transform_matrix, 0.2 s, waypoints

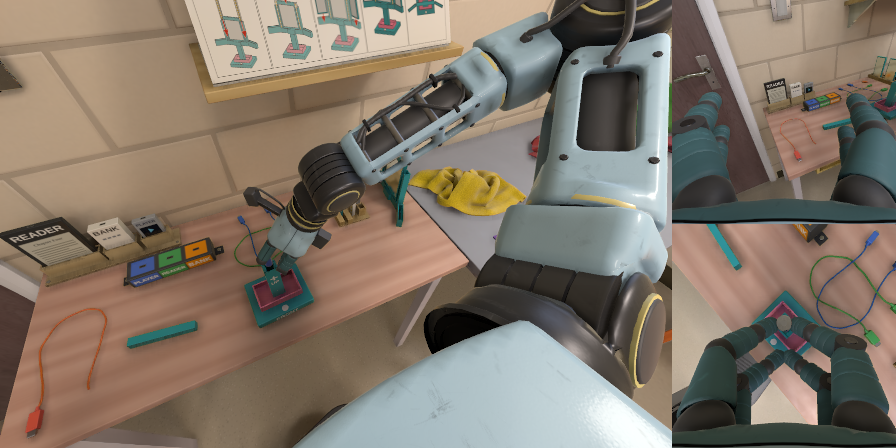R 400 -141 174, 36 32 -88, 58 -81 -5, 8, tips 19 -12 131, 19 13 131, -19 6 130, -19 -6 130. L 336 425 295, 84 -54 -7, -54 -83 -16, 112, tips 19 66 131, 19 -66 131, -19 -66 131, -19 66 131. Base. Head -39 50. Camera 112 -49 594, 50 -41 -76, -63 -78 0
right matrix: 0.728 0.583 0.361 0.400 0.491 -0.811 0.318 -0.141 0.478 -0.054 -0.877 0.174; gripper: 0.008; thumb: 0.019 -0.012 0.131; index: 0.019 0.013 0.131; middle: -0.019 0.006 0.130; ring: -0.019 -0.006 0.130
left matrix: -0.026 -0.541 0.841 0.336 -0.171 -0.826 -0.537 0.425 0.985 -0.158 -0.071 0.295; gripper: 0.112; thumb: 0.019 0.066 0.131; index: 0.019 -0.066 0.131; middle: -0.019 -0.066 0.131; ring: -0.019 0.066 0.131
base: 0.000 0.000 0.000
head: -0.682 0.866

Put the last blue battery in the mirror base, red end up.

right matrix: 0.723 0.583 0.370 0.401 0.501 -0.812 0.300 -0.139 0.475 -0.032 -0.879 0.170; gripper: 0.000; thumb: 0.019 -0.002 0.127; index: 0.019 -0.003 0.124; middle: -0.019 -0.007 0.123; ring: -0.019 0.007 0.123
left matrix: -0.027 -0.541 0.841 0.336 -0.171 -0.826 -0.537 0.425 0.985 -0.158 -0.071 0.295
